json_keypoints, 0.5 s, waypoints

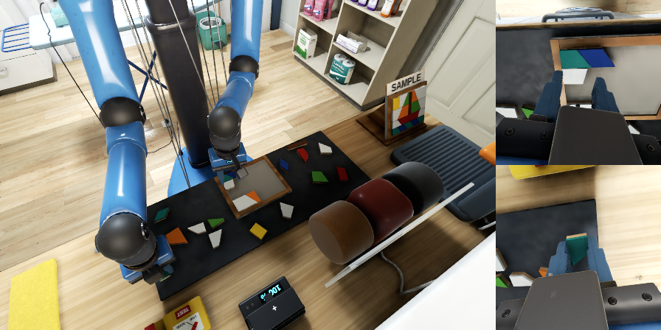R 608 -321 834, 0 0 -100, 4 -100 0, 25. L 449 -59 844, 0 0 -100, 22 98 0, 41. Base. Camera 836 -210 1449, -53 29 -80, 48 88 0
{"right": {"points": [607.4, -320.9, 954.3, 606.8, -298.5, 834.3, 608.7, -343.8, 834.4]}, "left": {"points": [449.0, -58.8, 963.6, 456.2, -29.6, 843.5, 442.7, -89.2, 843.8]}, "base": [0.0, 0.0, 0.000]}

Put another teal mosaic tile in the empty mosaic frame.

{"right": {"points": [539.5, -173.9, 967.9, 527.5, -157.3, 848.0, 550.7, -189.8, 847.8]}, "left": {"points": [455.8, 42.4, 967.8, 455.7, 72.7, 847.7, 455.0, 11.6, 847.9]}, "base": [0.1, -0.1, 0.000]}
